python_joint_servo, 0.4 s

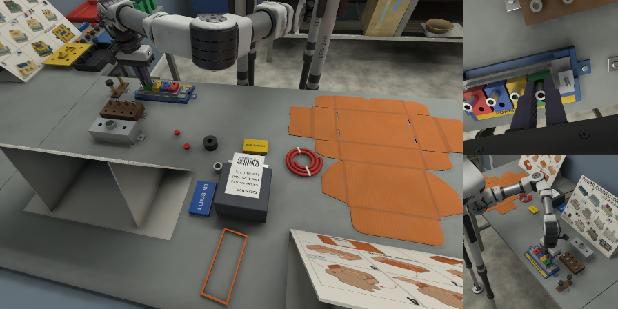R joints 17 102 89 107 78 88 58, 396 -455 66, 0 0 -100, -3 -100 0, 11. Torso joints 562. Base. Camera 996 -6 524, -57 -16 -81, -18 98 -7
arm.servo_j([0.296, 1.776, 1.551, 1.863, 1.367, 1.532, 1.016])
arm.gripper.move(0.011)
torso.move(0.562)
base.move(0.000, 0.000, 0.000)

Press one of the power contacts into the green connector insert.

arm.servo_j([0.296, 1.757, 1.548, 1.865, 1.384, 1.539, 1.012])
arm.gripper.move(0.026)
